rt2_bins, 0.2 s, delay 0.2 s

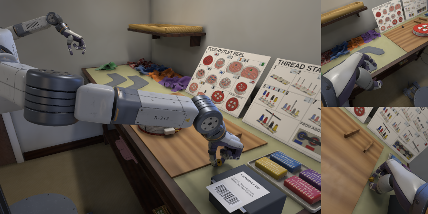R 597 -608 818, 0 5 -100, 100 -2 0, 7, tips 15 31 124, 16 62 125, 6 44 73, -10 40 65, -21 39 59. L 422 360 1030, -10 -36 -93, -97 23 2, 27, tips 15 -14 124, 21 -77 125, 6 -34 76, -9 -32 67, -20 -34 61. Base. Camera 162 -966 1225, 49 78 -39, 85 -53 0

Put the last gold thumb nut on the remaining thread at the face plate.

0 128 129 144 124 129 128 255 128 128 128 128 128 128 128 128 127 128 128 127 129 128 126 128 128 128 128 128 128 184 128 128 128 128 128 128 128 128 128 128 128 128 128 128 128 128 128 128
